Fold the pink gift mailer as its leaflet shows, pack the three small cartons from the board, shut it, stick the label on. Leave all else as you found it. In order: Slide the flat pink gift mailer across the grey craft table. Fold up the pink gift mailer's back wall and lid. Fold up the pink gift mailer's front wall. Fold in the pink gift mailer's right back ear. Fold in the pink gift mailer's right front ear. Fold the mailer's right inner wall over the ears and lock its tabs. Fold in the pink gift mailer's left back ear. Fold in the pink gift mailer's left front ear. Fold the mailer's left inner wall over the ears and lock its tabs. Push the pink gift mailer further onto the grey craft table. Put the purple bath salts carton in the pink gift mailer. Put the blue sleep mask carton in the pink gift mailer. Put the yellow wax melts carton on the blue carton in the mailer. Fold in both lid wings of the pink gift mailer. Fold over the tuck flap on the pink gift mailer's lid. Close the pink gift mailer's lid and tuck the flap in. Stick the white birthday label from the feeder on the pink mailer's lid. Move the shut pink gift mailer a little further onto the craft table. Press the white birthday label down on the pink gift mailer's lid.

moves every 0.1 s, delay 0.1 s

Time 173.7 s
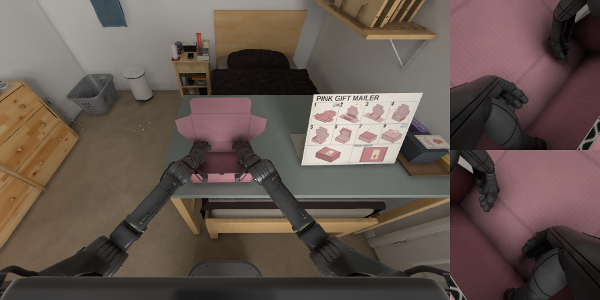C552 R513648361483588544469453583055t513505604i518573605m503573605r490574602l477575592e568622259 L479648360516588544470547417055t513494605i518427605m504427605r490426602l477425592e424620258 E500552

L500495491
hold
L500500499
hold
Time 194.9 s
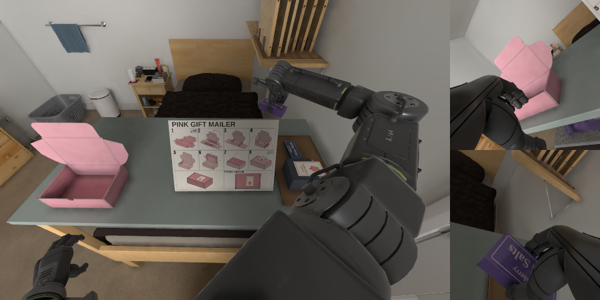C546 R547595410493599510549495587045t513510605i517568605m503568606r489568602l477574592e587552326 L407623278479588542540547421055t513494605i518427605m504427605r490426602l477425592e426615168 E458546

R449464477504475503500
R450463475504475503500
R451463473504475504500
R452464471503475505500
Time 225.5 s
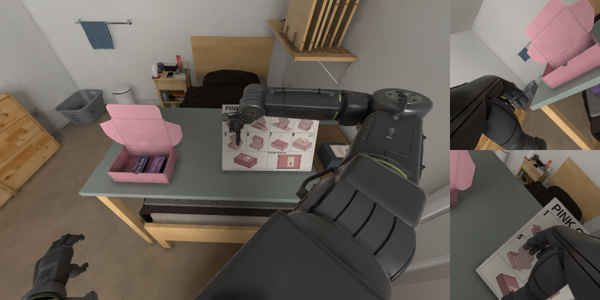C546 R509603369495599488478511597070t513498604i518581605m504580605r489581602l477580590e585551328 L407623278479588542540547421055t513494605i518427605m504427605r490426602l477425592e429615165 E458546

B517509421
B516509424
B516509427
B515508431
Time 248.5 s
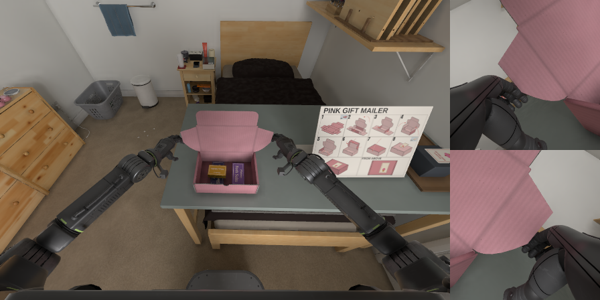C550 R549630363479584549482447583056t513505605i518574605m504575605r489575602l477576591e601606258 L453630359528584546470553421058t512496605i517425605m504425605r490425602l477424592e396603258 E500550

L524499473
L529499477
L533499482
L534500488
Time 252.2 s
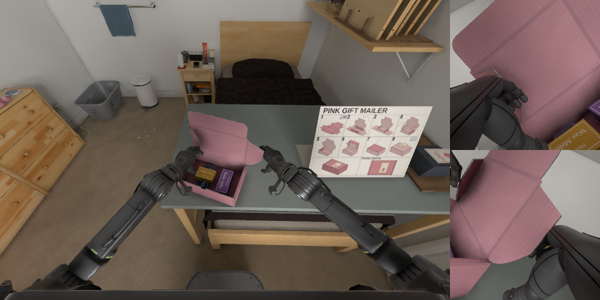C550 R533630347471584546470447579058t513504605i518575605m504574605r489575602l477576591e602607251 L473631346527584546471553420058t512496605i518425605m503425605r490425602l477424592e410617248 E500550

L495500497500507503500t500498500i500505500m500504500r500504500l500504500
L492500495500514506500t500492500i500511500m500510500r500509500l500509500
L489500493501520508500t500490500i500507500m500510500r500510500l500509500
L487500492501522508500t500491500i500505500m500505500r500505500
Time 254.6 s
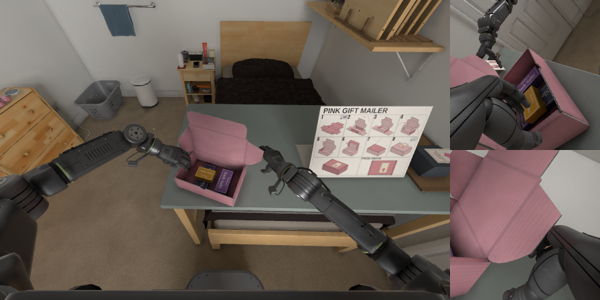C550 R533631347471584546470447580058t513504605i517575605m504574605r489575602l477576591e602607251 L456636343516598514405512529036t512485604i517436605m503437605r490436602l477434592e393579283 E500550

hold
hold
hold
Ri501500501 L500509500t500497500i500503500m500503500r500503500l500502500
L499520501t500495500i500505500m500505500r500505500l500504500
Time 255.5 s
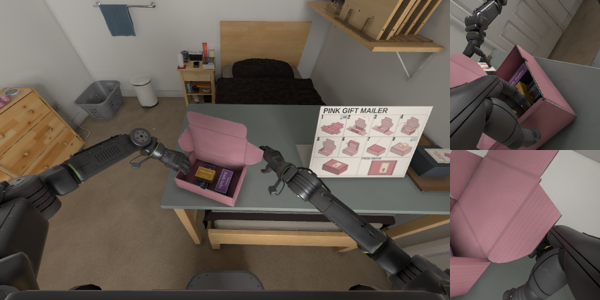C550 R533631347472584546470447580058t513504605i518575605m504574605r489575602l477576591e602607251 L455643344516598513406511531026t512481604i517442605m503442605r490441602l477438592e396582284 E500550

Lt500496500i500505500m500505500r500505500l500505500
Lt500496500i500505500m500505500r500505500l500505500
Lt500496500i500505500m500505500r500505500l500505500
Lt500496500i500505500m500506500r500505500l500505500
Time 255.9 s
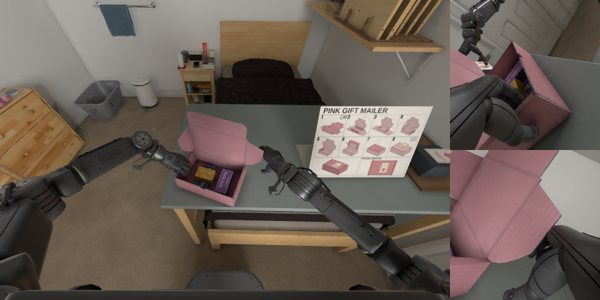C550 R533631347471584546470447580058t513504605i518574605m504574605r489575602l477576591e602607251 L455646344516598513405511531016t512476604i517448605m503448605r490447602l477444592e397583284 E500550

Ri500501500 Lt500496500i500505500m500506500r500505500l500505500
Lt500496500i500505500m500506500r500505500l500505500
Lt500501500i500506500m500500499r500501500l500505500
Lt501494498i500503499m500503498r500502499l500507500
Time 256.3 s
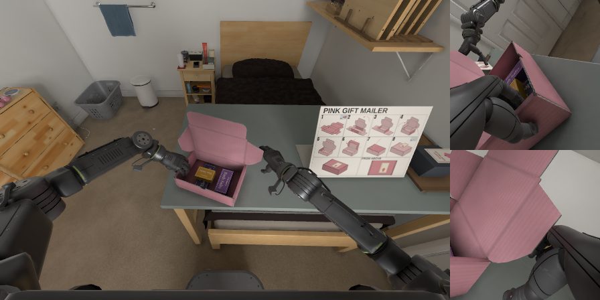C550 R533631347472584546470447580058t513504605i518575605m504574605r489575602l477576591e602607251 L455646344516598513406511531008t512473605i517453606m503453606r490452603l477450592e397583284 E500550

Lt502482493i500507496m501505497r500504498l500501500
Lt504471487i499512493m501508496l501502499
Lt504469485i499513492m501508496l501504499
Lt504470486r501504499l501503499
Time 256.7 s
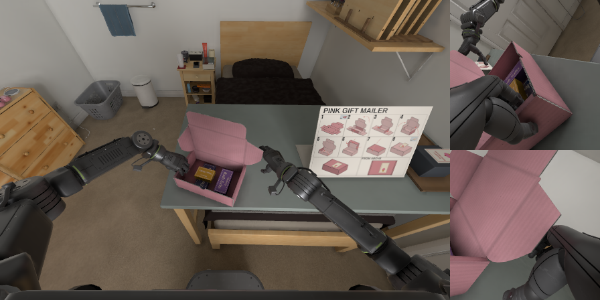C550 R533631347472584546470447580058t513504605i518575605m504574605r489575602l477576591e602607251 L455646344516598513406511531005t512472604i518456605m503454605r489453602l477452592e397583284 E500550

R504499501 L503499498500498500500i499513494
R510499506 L509499497500494500500r501504498l501504499
R517500510 L515499496500491500500m500508497l500503499
R521500512500501500500 L518499495500490500500
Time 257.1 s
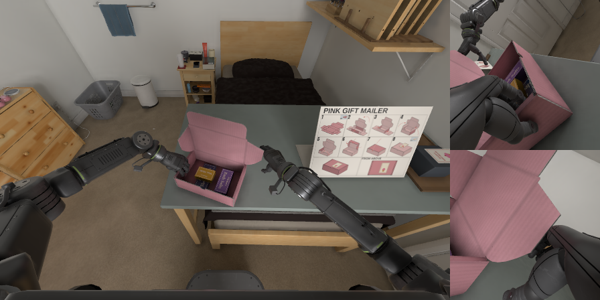C550 R535630347472584546470447579058t513504605i518575605m504574605r489575602l477576591e603607251 L456646344515598514405511529004t513472604i522457605m504455605r490453602l478452592e397583284 E500550

R522500513 L520499495500489500500
R522500513 L520500495500489500500e499499500
R522500514500501500500 L521500495500489499500e499498501
R522499514 L521499495500490499500m501506497r500503499l501503499e500499501
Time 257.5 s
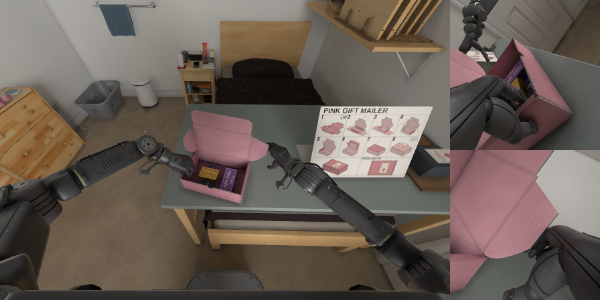C550 R541631352472584546471447580058t513504605i518575605m504574605r489575602l477576591e606603253 L462646342513598516402510518004t513473604i523458604m503455605r490453602l477452592e396584283 E500550

R522499514 L521499495499490499500
R522499514500501500500 L521499495500490499500t504470486i494512494
R521500514 L520500495500490500500
R519500513501501500500 L518500496500490500500
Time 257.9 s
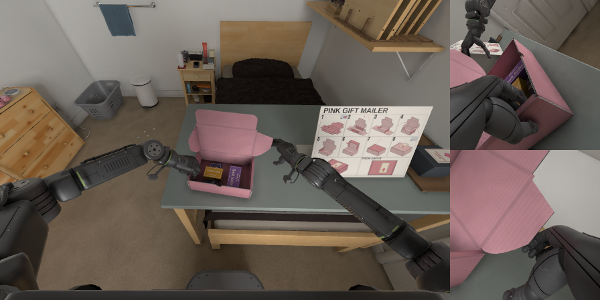C550 R548631357472585546471447580058t513504605i518575605m504574605r489575602l477576591e609599256 L468646341511598517401510507004t513473604i522457604m504455605r489453602l478452592e396583283 E500550

R515500510 L515500497
R509500505500501500500 L509499498500495499500t506470486i499512494r501504498l502503499
R504499502
hold
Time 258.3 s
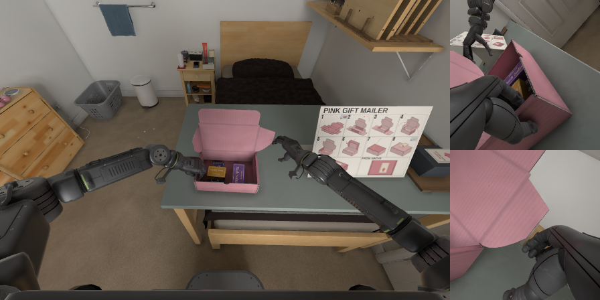C550 R553631361473584546472447580058t513504605i518575605m504574605r489575602l477576591e610596258 L473646340510598517401510499004t512473604i519457605m504455605r489453602l477452592e397583284 E500550

L500500498i494514493r500503499l501502499
hold
hold
Li497513494l501501499
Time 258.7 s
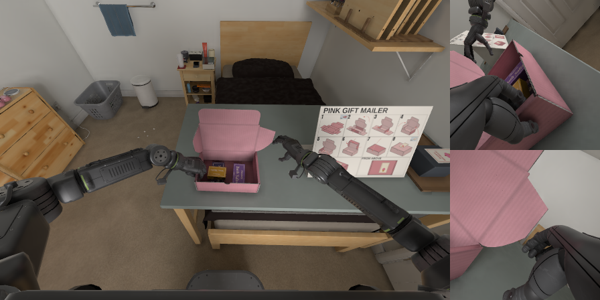C550 R554631361473584546472447580058t513504605i518575605m504574605r489575602l477576591e610596258 L473646340510598518401510498004t513473604i519457605m504455605r490453602l478452592e396583283 E500550

R499500499 L500500500500500500500
R498500499
L500500499i494515492r501504498l500500499
hold
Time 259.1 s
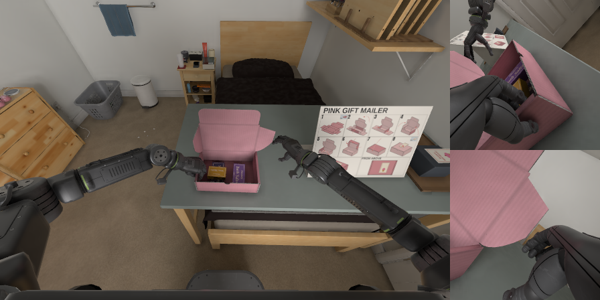C550 R553631361473584546473447580058t513504605i518575605m504574605r489575602l477576591e610596258 L473646340510598518401510498004t513473604i523457605m504455605r489453602l479451591e396583283 E500550

hold
R500499499 Li496514493l500499500
hold
R500499500
R499498508500496500500 Lt506470485i496515492l498498501
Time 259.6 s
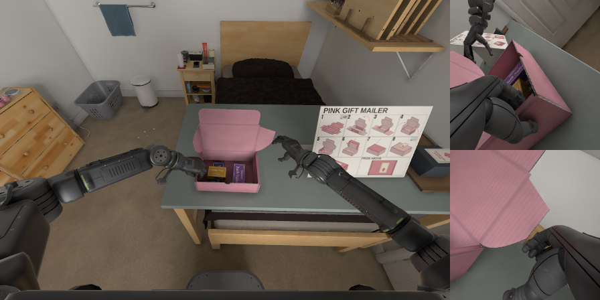C550 R553631361473584546473447580058t513504605i518575605m504574605r489575602l477576591e610596258 L473646340510598518401510498004t513472604i521457605m504455606r490453602l479450591e396583283 E500550

R498498514500494500500
R497498505
R495499488 Li498513493m499507496l500501500
R491500475500501500500
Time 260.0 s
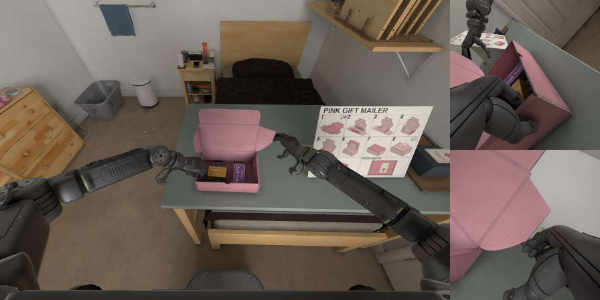C550 R552631363471585545469447579058t513504605i518575605m504574605r489575602l477576591e611593263 L473646340510598518401510498004t513472604i518456605m504454606r490453602l477448592e396583283 E500550

R487500469500503500500
R482500470501504500500 Lt506471486i496515492l500501500
R478500473501504500500
R474500476501505500500i502499500
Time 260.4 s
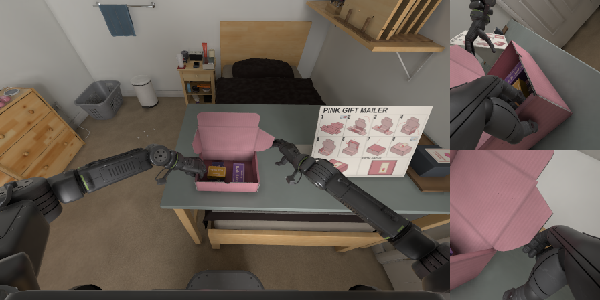C550 R548631354472584546471447580058t513504605i516575605m504574605r489575602l477576591e610598255 L473646340509598518401510498004t513472604i520456605m503455605r490453602l477450592e396583283 E500550

R471500480500506500500
R469500485500508500500i502500500
R467499490500509499500
R466499495500510499500i502501500e458531497
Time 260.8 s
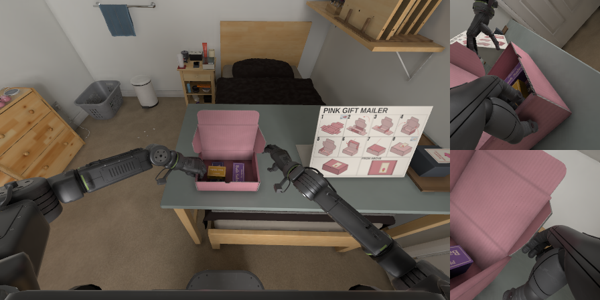C550 R539631349475584548477447582058t513504605i517574605m504574605r489575602l477576591e602608249 L473646340510598518401510498004t513472604i519456605m502455605r490453602l477450592e396583283 E500550

R465499500500510500500
R466499505500510500500
R470498508500509500500
R479498507i501501500
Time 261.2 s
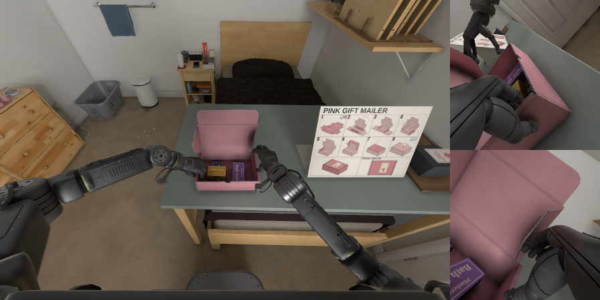C550 R529631349481585550486447584058t513504605i518574605m504574605r489575602l477576591e588617248 L473646340510598518401510498004t513472604i519456605m502455605r490453602l477450592e397583284 E500550

R491499502
R516499492
R541499484501498500500 L501499499
R559497481501492500500
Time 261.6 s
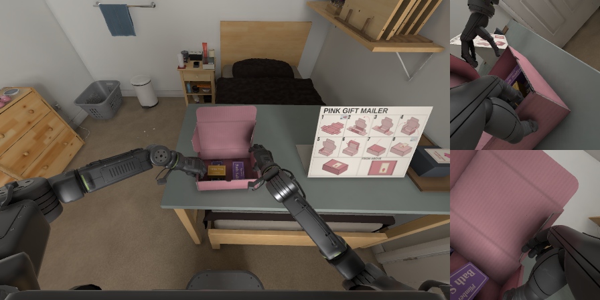C550 R528631349483585551489447584058t513504605i519575605m503574605r489575602l477576591e582620249 L473646340510598518401510498004t514471604i519455605m502455605r490454602l477450592e397583283 E500550

R564492483502487500500i499500500
R550480487507487501500
R530469491513490501500
R504461494519496502500
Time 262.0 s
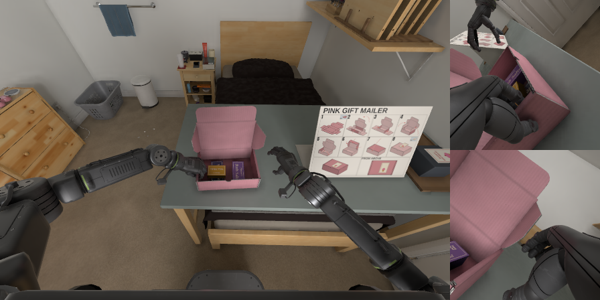C550 R546627344476582552479443580058t513504605i518575605m504574605r489575602l477576591e603608242 L473646340510598518401510498004t514471604i519455605m502455605r490454602l477450592e396583283 E500550

R485459495522502503500
R474458496523506504500
R471458497524508504500 Lt504471486m502508497r500502499l500501500
R471458498524508504500
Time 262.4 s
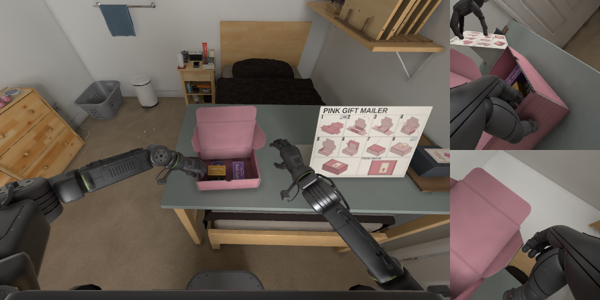C550 R541612343475564572483423562058t513504605i518575605m504574605r489575602l477576591e594615234 L473646340510598518401510498004t514471604i519455605m503454605r490454602l477450592e397583284 E500550

R470458498524509504500
R468458500524508504500
R465458504523508503500
R459463515518506502500
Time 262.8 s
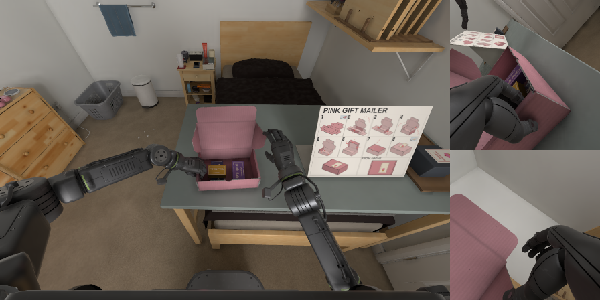C550 R533600344479545587491411544058t513504605i518575605m504574605r489575602l477576591e576623231 L473646340510598518401510498004t514471604i519455605m505454606r490453602l477451592e397583284 E500550

R454469527513504502500
R449476537e442502545
R451481540e455497549
R464487529e473496538
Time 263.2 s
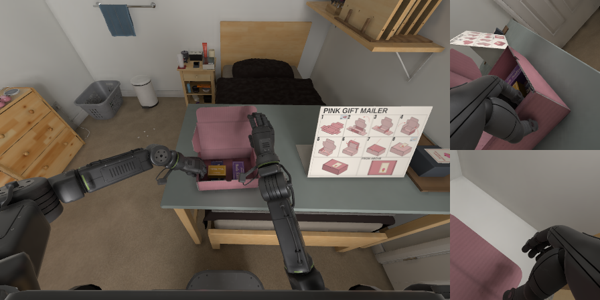C550 R518589353483531593494405531058t513504605i518575605m504574605r489575602l477576591e552627239 L473646340510598518401510498004t514471604i519455605m505454606r490453602l477451592e397583284 E500550

R480492515e488497522
Re497498509
R499498500
hold
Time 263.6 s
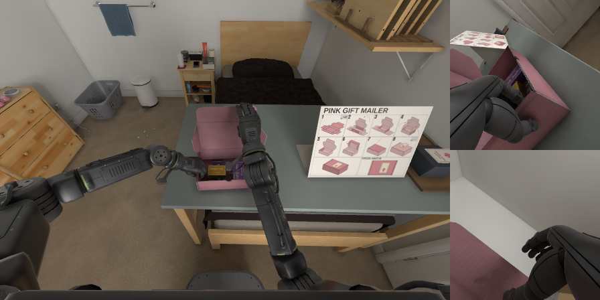C550 R511587359483531593494405530058t513504605i518575605m504574605r489575602l477576591e545626248 L473646340510598518401510498004t514471604i519455605m505454606r490453602l477451592e397583283 E500550

hold
hold
hold
R503500499
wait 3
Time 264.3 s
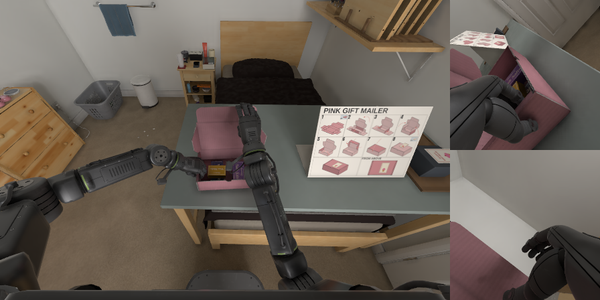C550 R511587359482531593494405531058t513504605i518575605m504574605r489575602l477576591e546626248 L473646340510598518401510498004t514471604i519455605m505454606r490453602l477451592e397583283 E500550

R501500499
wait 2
R499500509500498500500e506498513
R496501520500496500500e512496525
R495502528500495500500e514494533
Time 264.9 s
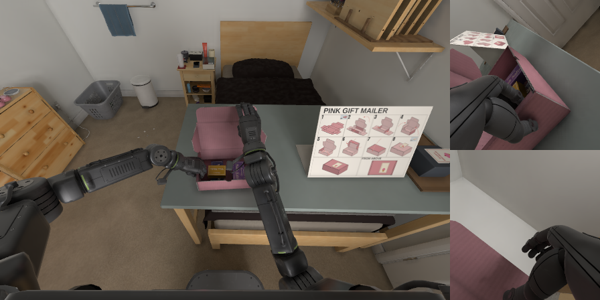C550 R511587362481531593494405530058t513504605i518575605m504574605r489575602l477576591e548626251 L473646340510598518401510498004t514471604i519455605m505454606r490453602l477451592e397583284 E500550

R494503530500494500500
R496508524500495500500
R497512514
R499514498500498500500
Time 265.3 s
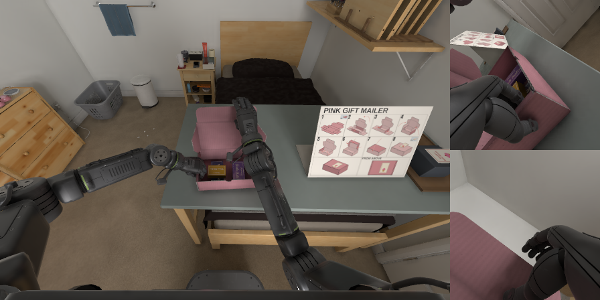C550 R509589370476531592492405530058t513504605i518575605m504574605r489575602l477576591e550624258 L473646340510598518401510498004t514471604i519455605m505454606r490453602l477451592e397583283 E500550

R501514483
R502513473
R503513469
R503516470i500497500 Li497518491m499509495r501503499l500501500
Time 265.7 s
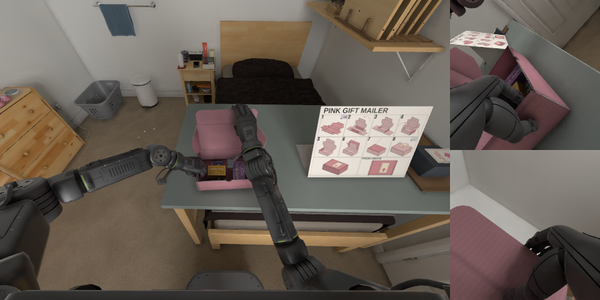C550 R509594364475531592492405530060t513504605i518579605m504574605r489575602l477577591e549626251 L473646340510598518401510498004t514471604i519455605m505454606r490453602l477451592e397583284 E500550

R503520473i500495501
R502525476499500500500i500492501
R502530480497500500500i499490501l500495502 Li498517492r500502499l500501500
R502535486492500499500i499487502l499494503
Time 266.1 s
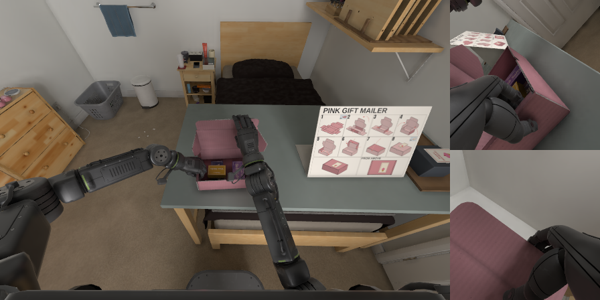C550 R509598356475530592491405529063t513504605i518583604m503576605r489577602l477583588e547627244 L473646341510598518401510498004t513471604i518455605m503454606r491453602l477452592e397583285 E500550

R502539492486500497500i499484502r500497501e525502492
R501535499483500496500i500487501l499492503e543500508 Li499516492l500501500
R502532503482500496500i500490500m500498501l499494502
R502529509483500496500m500497501l500499500
